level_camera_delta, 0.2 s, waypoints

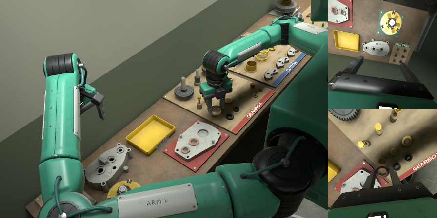R 118 818 889, 1 100 0, 95 0 31, 40. L -288 617 626, 0 100 1, -66 1 -75, 110. Base. Camera 880, -7 67 74, 99 10 0

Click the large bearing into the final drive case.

R470502455500502500488 L500500500 B500500500
